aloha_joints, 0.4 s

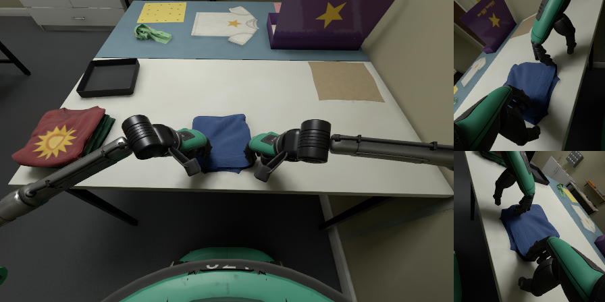R joints 70 58 -94 129 39 -55 47, 379 -89 819, -6 -5 -100, 80 59 -8, 42, tips 15 18 125, 21 75 125, 4 75 125, -12 76 122, -28 78 109. L joints 30 48 -50 126 36 -68 24, 393 84 818, -5 3 -100, -80 60 6, 42, tips 15 -18 124, 21 -75 125, 4 -75 125, -12 -75 122, -27 -78 109. Torso joints 259. Base. Head 0 51. Camera 121 0 1298, 54 0 -84, 0 -100 0
[0.520, 0.837, -0.874, 2.201, 0.624, -1.178, 0.422, 0.44, 0.015, -0.018, 0.124, 0.021, -0.075, 0.125, 0.004, -0.075, 0.125, -0.012, -0.075, 0.122, -0.027, -0.078, 0.109, 1.227, 1.009, -1.635, 2.245, 0.683, -0.960, 0.818, 0.44, 0.015, 0.018, 0.125, 0.021, 0.075, 0.125, 0.004, 0.075, 0.125, -0.012, 0.076, 0.122, -0.028, 0.078, 0.109, 0.259, 0.000, 0.000, 0.000, 0.001, 0.892]

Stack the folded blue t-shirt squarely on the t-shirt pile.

[0.514, 0.882, -0.854, 2.239, 0.655, -1.195, 0.423, 0.44, 0.015, -0.018, 0.124, 0.021, -0.076, 0.126, 0.004, -0.075, 0.125, -0.012, -0.075, 0.122, -0.027, -0.078, 0.109, 1.251, 1.040, -1.621, 2.269, 0.733, -0.973, 0.789, 0.43, 0.015, 0.018, 0.125, 0.020, 0.075, 0.125, 0.004, 0.075, 0.125, -0.012, 0.076, 0.122, -0.028, 0.078, 0.109, 0.259, 0.000, 0.000, 0.000, 0.001, 0.891]
